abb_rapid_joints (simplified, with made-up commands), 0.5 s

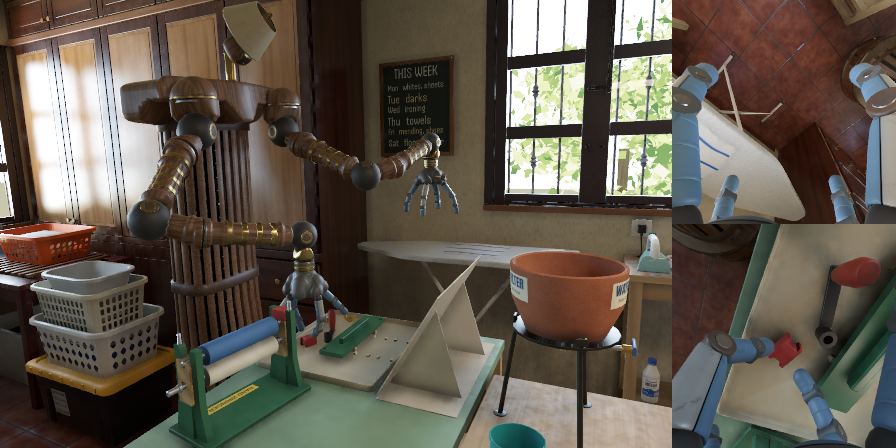R joints 71 60 -113 113 54 -83 70, 532 -298 55, 0 0 -100, 94 -33 0, 41, tips 0 -30 179, 146 0 158, 0 31 178, -146 0 157. L joints -14 66 75 100 -67 -108 13, 607 565 299, 0 0 -100, 4 -100 0, 195, tips 0 110 179, 110 0 179, 0 -110 179, -110 0 179. Torso joints 521. Base. Camera 1314 -1426 596, -50 85 -17, 86 51 -4
T_ROB_R: MoveAbsJ [70.8,60.5,-112.8,112.7,53.7,-83.0,69.5], v10, fine, tool0;
T_ROB_R: g_MoveTo 41.5;
T_ROB_R: Set_thumb [0.0,-30.5,178.6];
T_ROB_R: Set_index [145.6,-0.1,157.7];
T_ROB_R: Set_middle [0.2,30.6,178.4];
T_ROB_R: Set_ring [-146.1,0.0,157.2];
T_ROB_L: MoveAbsJ [-13.7,65.5,74.9,99.9,-67.0,-107.8,13.2], v10, fine, tool0;
T_ROB_L: g_MoveTo 195.4;
T_ROB_L: Set_thumb [0.0,109.7,178.8];
T_ROB_L: Set_index [109.8,0.0,178.8];
T_ROB_L: Set_middle [0.0,-109.8,178.8];
T_ROB_L: Set_ring [-109.8,0.0,178.8];
Set_torso [520.8];
Set_base [0.0,0.0,0.0];

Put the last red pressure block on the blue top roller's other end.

T_ROB_R: MoveAbsJ [70.8,58.9,-114.5,110.1,51.9,-80.9,68.2], v60, fine, tool0;
T_ROB_R: g_MoveTo 33.9;
T_ROB_R: Set_thumb [0.0,-26.3,178.6];
T_ROB_R: Set_index [144.7,-0.1,158.1];
T_ROB_R: Set_middle [0.2,25.5,177.5];
T_ROB_R: Set_ring [-145.4,0.0,158.4];
Set_base [-0.2,0.1,0.0];
